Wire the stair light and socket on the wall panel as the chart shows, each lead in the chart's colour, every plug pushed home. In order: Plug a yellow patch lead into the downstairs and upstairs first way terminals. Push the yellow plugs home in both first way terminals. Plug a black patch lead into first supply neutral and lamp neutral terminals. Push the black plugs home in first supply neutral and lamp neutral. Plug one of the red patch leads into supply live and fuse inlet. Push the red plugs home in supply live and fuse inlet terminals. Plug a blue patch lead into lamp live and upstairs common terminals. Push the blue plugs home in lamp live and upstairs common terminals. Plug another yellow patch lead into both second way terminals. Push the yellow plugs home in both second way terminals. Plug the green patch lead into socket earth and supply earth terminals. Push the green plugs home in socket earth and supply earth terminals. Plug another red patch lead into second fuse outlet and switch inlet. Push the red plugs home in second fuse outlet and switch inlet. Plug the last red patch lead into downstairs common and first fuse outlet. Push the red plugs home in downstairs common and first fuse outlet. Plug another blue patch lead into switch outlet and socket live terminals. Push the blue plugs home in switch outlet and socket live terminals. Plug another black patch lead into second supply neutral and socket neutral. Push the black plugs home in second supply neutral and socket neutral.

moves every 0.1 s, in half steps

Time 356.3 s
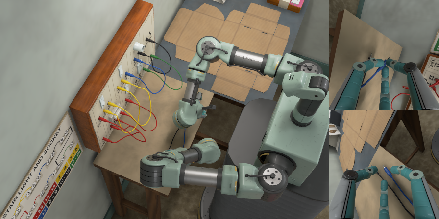C560 R533903485529569566472572437036t500474647i522513646m478513646e541823499 L491898410422563501446435446008t500514647i510497644m489497644e490824375

hold
hold
R502502505495502502500t500504500i497498500m503499500
R503506508490506505500t500505500m504498500
R505514515484510509500t500505500i497498500
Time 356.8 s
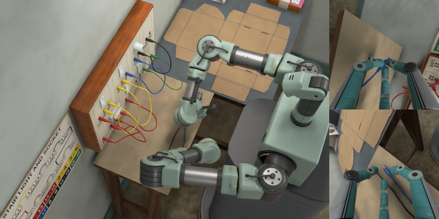C560 R533904485529571564470570435031t500477647i521512646m480512646e542824501 L491898410422563501446435446008t500514647i510497644m489497644e490824375

R506518517479512509500t500504500i496498500m504498500 L506496502
R507520520479512511500m503498500
R506518517481510510500t500503499i497498499m503498499
R505514509491506505500t500508497i491494496m510494496
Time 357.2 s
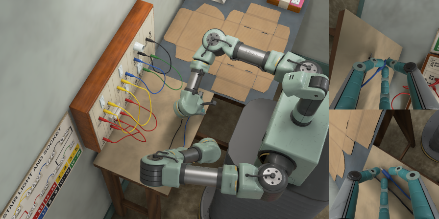C560 R534908488528580552461559429023t500481646i517510646m483510646e548828512 L492898411422563501446435446008t500514647i510497644m489497644e490824376

R506508502503504497500t500502499i498499499m502499499
R504506495516502491500t500505498i494497497m506497497e478510463
R503506493522500487500t500496502i503502503m496503503
R500506494522500487500m495503503
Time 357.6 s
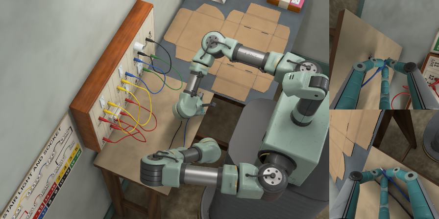C560 R534910488532576557463565434012t500486645i512507644m488507644e546830508 L492898411422563501447435446008t500514647i510497644m489497644e490824376

R500504496516500491500m494504504
R501502498510500495500i504503502m494504503
Ri504504502m494505503
Ri505505502m494506503
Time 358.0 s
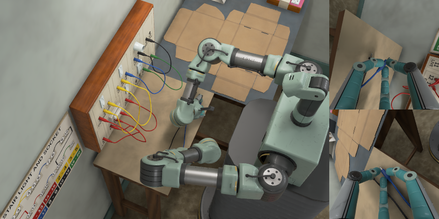C560 R534910488535569563466572440016t500482647i513506645m486506645e543830501 L492898411422563501446435446008t500514647i510497644m489497644e490824376

hold
Ri505506502m493507503
R504502501t500504500i491496499m509497499
Ri485493491m515493491
